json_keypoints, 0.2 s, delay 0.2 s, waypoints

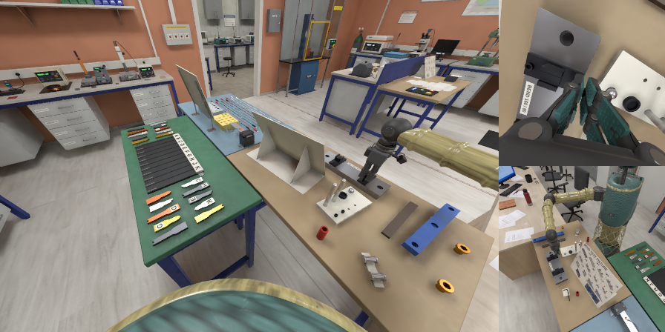R 817 -304 87, -1 1 -100, -85 52 1, 6. Base. Camera 131 26 616, 72 24 -66, 32 -95 0
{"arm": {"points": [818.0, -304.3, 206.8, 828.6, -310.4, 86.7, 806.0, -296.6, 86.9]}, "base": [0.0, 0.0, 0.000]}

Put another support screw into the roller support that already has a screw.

{"arm": {"points": [828.9, -306.7, 203.1, 836.5, -312.8, 83.0, 820.5, -300.8, 83.1]}}
